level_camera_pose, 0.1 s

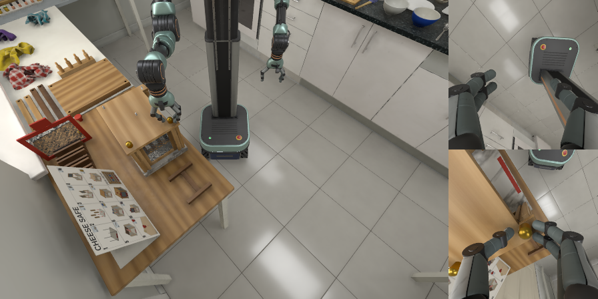R -238 692 558, -1 100 0, 99 0 17, 30, tips 0 -24 145, 12 23 146, -12 23 146. L 264 905 1020, 0 100 0, -100 0 0, 90, tips 0 54 145, 12 -53 147, -12 -53 147. Base. Camera 1734, -2 86 51, 100 2 0
R441673390499600500599500517030t500500500i500500500m500500500 L566726505500600500400500500090t500500500i500500500m500500500 B500500500

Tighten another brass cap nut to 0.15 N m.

R441673389500600500580500560029t500501500i500499500m500501500 Lt500500501
